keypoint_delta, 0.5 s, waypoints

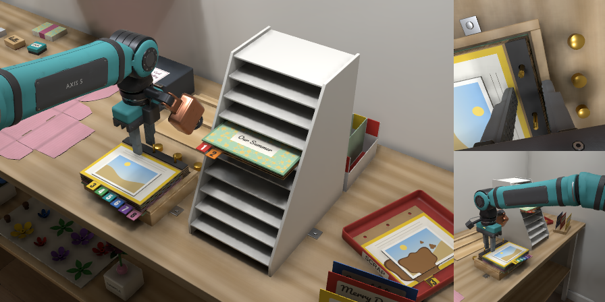R -200 808 1046, 0 100 0, 60 0 80, 30. Base. Camera 884, -1 62 78, 100 2 0

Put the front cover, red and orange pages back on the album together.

R500442485502501503507498510 B500500500
